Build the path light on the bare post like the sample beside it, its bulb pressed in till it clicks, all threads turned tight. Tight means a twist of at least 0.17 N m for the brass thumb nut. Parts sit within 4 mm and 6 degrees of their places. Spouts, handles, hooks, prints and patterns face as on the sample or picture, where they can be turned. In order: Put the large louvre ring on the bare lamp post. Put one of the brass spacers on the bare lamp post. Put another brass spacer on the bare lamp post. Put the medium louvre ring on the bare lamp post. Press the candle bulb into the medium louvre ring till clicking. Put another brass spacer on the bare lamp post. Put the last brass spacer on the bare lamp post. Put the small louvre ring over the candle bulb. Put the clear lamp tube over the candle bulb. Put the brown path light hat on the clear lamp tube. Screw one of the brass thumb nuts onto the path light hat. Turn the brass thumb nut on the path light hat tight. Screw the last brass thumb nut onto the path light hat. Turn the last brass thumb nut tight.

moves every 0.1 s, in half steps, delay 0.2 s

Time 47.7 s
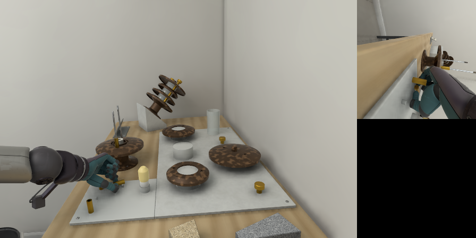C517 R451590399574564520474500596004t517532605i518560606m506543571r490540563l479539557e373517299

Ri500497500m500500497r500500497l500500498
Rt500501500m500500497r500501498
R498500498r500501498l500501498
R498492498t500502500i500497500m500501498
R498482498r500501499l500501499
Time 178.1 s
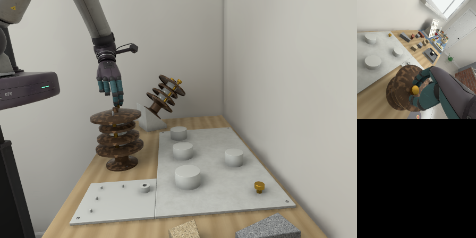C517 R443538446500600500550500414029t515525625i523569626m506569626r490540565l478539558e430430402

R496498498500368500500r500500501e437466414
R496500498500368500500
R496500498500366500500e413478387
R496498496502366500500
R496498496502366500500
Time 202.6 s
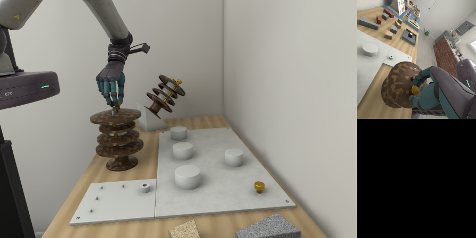C517 R443539446499600500496500400029t515524624i524569625m506569625r490541564l479539558e437440400

R498498500500374500500
R498498500500372500500e457468438
R496498498500372500500
R496498498500372500500
R496498498500374498500e420476390
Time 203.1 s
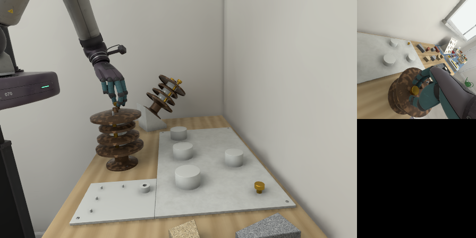C517 R443539446500600500579500439029t515524624i524569625m506569625r490540566l478540559e429433391

R496498498500374498500
R496500498502374500500e398484388
R496498496502374500500
R498498496502376500500
R498498496502378500500
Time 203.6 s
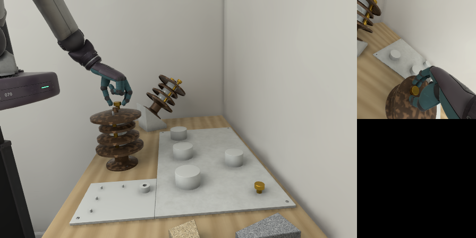C517 R442539447500600499596501528029t515524624i524569625m506569625r490540566l478540559e410428369

R502498500502380500500
R504496500504378500500
R504494500502376500500
R502496496500374502500
R499498494498374502500
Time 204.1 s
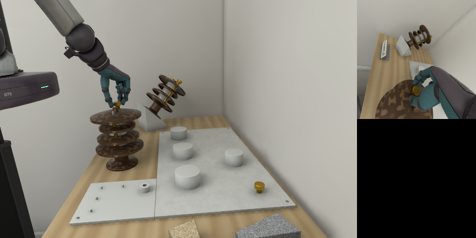C517 R442539447501600500536500593029t515524624i524569625m506569625r490540566l478540559e404415382

R499500494498374502500
R502500496500374502500e572538537
R502498498500374502500
R502498500498374502500
R502498500498374500500
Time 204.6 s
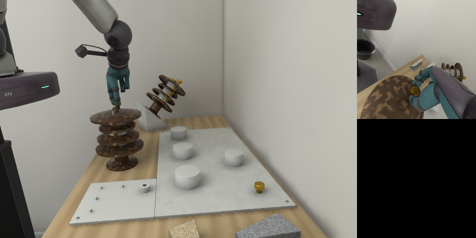C517 R442539446500600501445500584029t515524624i524569625m506569625r490540566l478540559e417421391

R502500502498376500500
R502498502500408500500
R500498502500448500500
hold
hold
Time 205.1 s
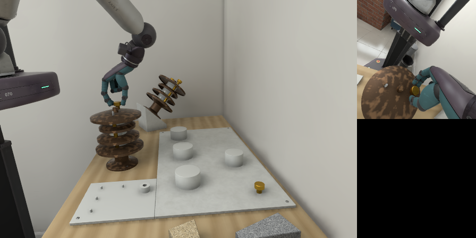C517 R443539446500600500401500514029t515524624i524569625m506569625r490540566l478540559e427427400

hold
Rt500503500i500496500m500496500
Rt500505500i500495500m500495500
Ri500495500m500495500
Rt500504500i500495500m500495500
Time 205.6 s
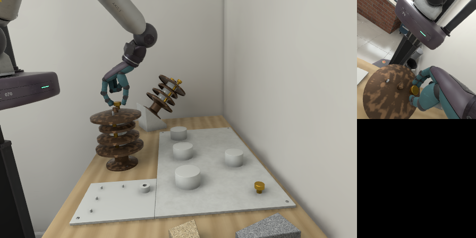C517 R443539446500600500401500510024t515527624i524566625m506566625r490540566l478540559e427427400

Rt500499500i500495500m500499500
Rt500503499i500498499m500498499
Rt501512497i499495498m499494497r500500498l501500498
Rt502517495i499493497m499492496r500500497
R498500498500502500500m500493497l501500497
R496498498500534500500i499492497m500492497r500500497
R496498498500576500500t501515495r500500497l500500498
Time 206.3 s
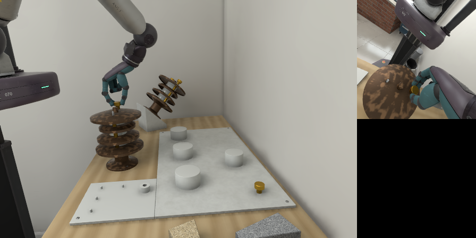C517 R443539446500600500401500510017t515530624i524562625m506563625r490540564l479540558e427427400

R496498498500610500500t502516495l500500498e457470454
R496498498500624500500t502518495i498491498m500492497r500500497l500500498
R496498498500626500500t503520494m500491497l500501498
R496498498502628500500t503522493i498490497m499490496r499501497l500501498
R496498498502628498500l500501498
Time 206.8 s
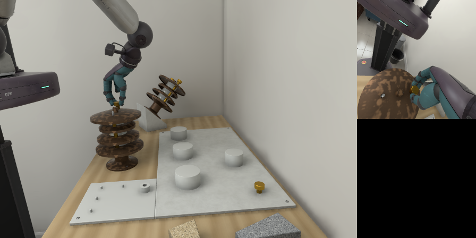C517 R443539446500600500425500566017t514530624i524562625m506563625r491540560l479540554e419422392

R496498500502628498500l500501498
R496498500500628498500i498490496r500501499
R498498502502628500500
R498500500500626500500
R496500498500624500500r500501499
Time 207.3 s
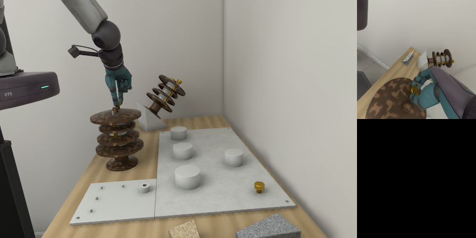C517 R443539446500600500511500599016t514530624i524561625m505562625r490541557l478541552e405415383

R496500500498624500500e511560412
R496498500500626500500
R498498502502628498500
R498498502502628496500
R500498502500628498500
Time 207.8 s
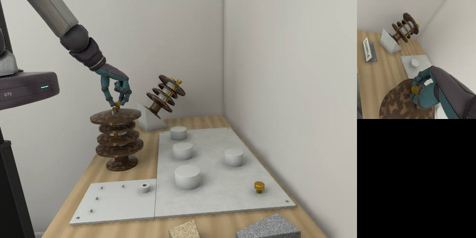C517 R442539446499600500586501551016t514531624i524562625m505562625r490542556l478541551e407425370

R500498502498626498500e601522614
R500498502498628498500
R500498502498628498500
R500498500498628500500e564536590
R500498500498628500500
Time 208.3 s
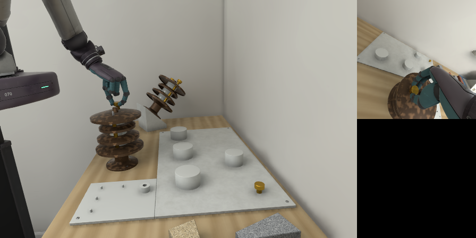C517 R443539446500600501591500459016t515530624i524562625m505562625r490542556l478541551e427431391

R500498500500628500500
R500498500500628500500e534536537
R498498498500628500500
R498498498500628500500
R498498498500628500500t506522492i498490497r500501499
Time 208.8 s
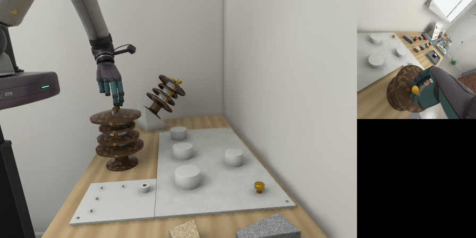C517 R443539446500600500521500402016t513530624i524561625m505562625r490542556l478541551e436438401

R498498498500628500500e510526477
R496498498500630500500e508530459
R496498498500630500500e502530443
R496498500502630502500t510522492
R496498500502628500500
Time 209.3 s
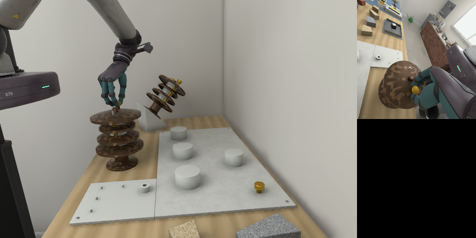C517 R443539446501600499433500426016t510530624i524560625m506563625r490543556l478541551e438443395

R498498500502600500500t514522492m500490496
R498498500500560500500
Rt517522493i497491497
R498498500502506500500
Rt519522492
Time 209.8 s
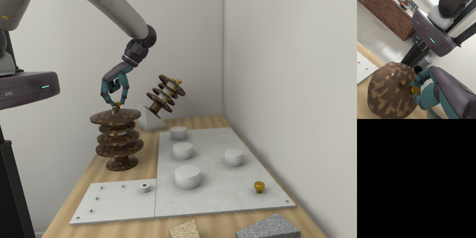C517 R443539446499600499401499488014t507531623i524559625m506562625r490543556l478541551e435444386

R498498500
Rt515521493m500491496
R498496500t508509498i499496498m500496498
R498494500t499500500i500501500m500501500
Rt500497500i500502500m500502500
